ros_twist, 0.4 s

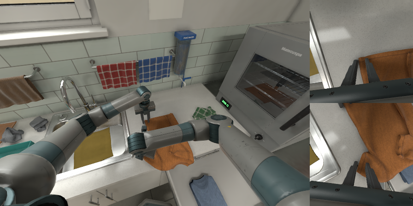R 406 99 931, 24 -5 -97, -18 -98 0, 27. L 638 148 926, -1 0 -100, 41 -91 0, 27. Base. Head 8 45. Camera 137 13 1628, 70 10 -71, 14 -99 0

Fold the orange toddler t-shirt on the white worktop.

right_twist: {linear: {x: 0.000, y: 0.000, z: -0.003}, angular: {x: 0.00, y: 0.00, z: 0.00}}
right_gripper: {position: 0.027}
left_twist: {linear: {x: 0.000, y: 0.000, z: -0.002}, angular: {x: 0.00, y: 0.00, z: 0.00}}
left_gripper: {position: 0.027}
cmd_vel: {linear: {x: 0.000, y: 0.000}, angular: {z: 0.000}}
head: {pan: 0.00, tilt: 0.00}
